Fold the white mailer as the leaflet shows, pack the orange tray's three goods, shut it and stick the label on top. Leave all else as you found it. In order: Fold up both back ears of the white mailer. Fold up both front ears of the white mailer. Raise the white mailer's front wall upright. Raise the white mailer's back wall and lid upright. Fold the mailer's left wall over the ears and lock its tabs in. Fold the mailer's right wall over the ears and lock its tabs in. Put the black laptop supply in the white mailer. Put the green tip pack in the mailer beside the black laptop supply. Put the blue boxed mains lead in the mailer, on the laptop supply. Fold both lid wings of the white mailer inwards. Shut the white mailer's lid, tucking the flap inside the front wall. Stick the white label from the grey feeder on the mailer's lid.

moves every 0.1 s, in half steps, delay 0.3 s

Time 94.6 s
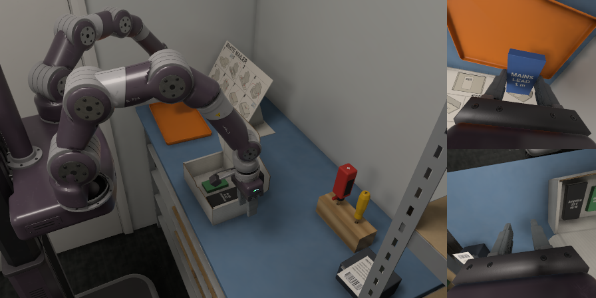C539 R519702434507600501453502588039e473591421 L455711603529594516454499589058e412609550

L524492364490500516500
L524494364490502516500
L524494364490502516500
L524494364491500514500
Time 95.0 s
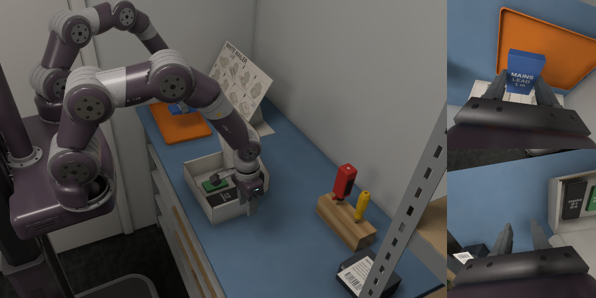C539 R519702434507600501453502588039e473591421 L460709575518598511454499589058e419599537

L523496366491500514500
L527496367493500513500
L542500372498500501500
L557506378502500490500
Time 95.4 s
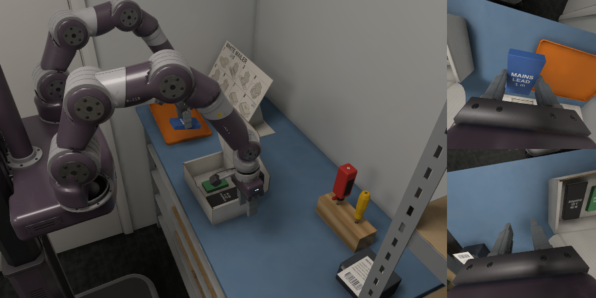C539 R519702434507600501453502588039e473591421 L466708546507600505454499589058e427594522

L567508382506502483500
L570508385509502479500
L570508385509500479500
L570508385507500479500
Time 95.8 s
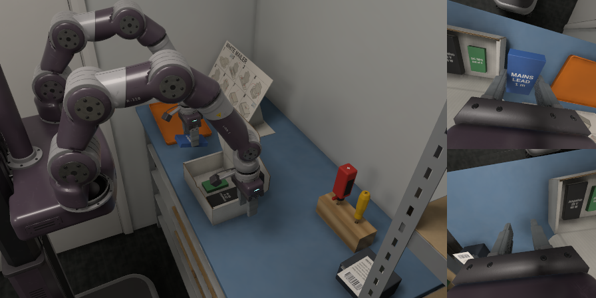C539 R519702434507600501453502588039e473591421 L475709519505600504454499589058e434594506

L570508385507502479500
L569514389509502479500
L555546412506500483500
L538576443503500488500
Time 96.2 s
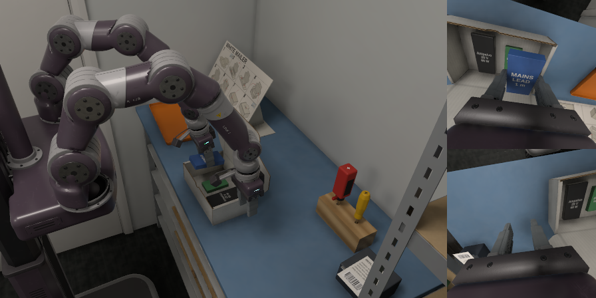C539 R519702434507600501453502588039e473591421 L491711494518598511454499589058e438599489

L524574475502502492500
L515554497
L505534503
L500522502
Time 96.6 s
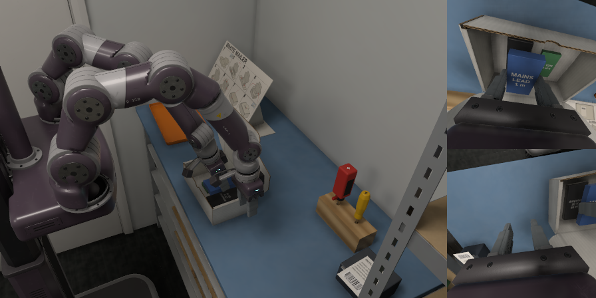C539 R519702433507600501453502588039e473591421 L503720476528595516454499589058e442613477

L498512500
L498510501500500500513
L498508501
hold
